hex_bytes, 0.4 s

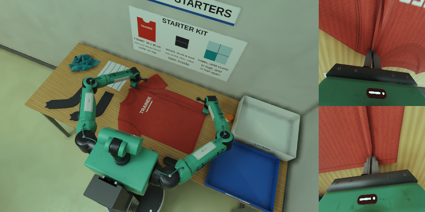R 408 1469 746, -1 100 1, 39 -1 92, 3. L -159 1469 984, 1 100 0, -40 1 -92, 4. Base. Camera 2303, 2 88 48, 100 -3 0

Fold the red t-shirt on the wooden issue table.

7F8812724800800800F957F37F072F800800800F79800800800
